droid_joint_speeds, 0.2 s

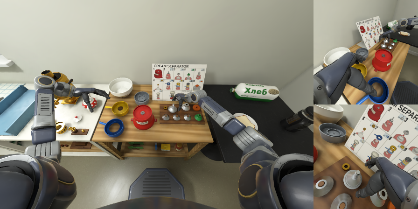R joints 40 52 -80 66 58 -44 10, 610 -155 64, -6 20 -98, 97 26 0, 87, tips 15 -4 125, 24 98 125, 6 98 125, -10 40 66, -21 39 59. L joints 58 54 -41 64 84 -102 -29, 488 331 230, -32 -48 -82, -83 55 0, 96, tips 15 12 123, 21 -106 124, 4 -106 125, -13 -107 122, -28 -104 102. Torso joints 596. Base. Head 0 52. Camera 109 1 710, 61 0 -79, 0 -100 0

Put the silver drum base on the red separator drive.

[0.00, -0.06, -0.04, 0.19, -0.23, -0.05, 0.26, 0.10, 0.000, 0.000, 0.000, 0.000, 0.000, 0.000, 0.000, 0.000, 0.000, 0.000, 0.000, 0.000, 0.000, 0.000, 0.000, 0.00, 0.00, 0.00, 0.00, 0.00, 0.00, 0.00, 0.00, 0.000, 0.000, 0.000, 0.000, 0.000, 0.000, 0.000, 0.000, 0.000, 0.000, 0.000, 0.000, 0.000, 0.000, 0.000, 0.000, 0.000, 0.000, 0.00, 0.00, 0.00]
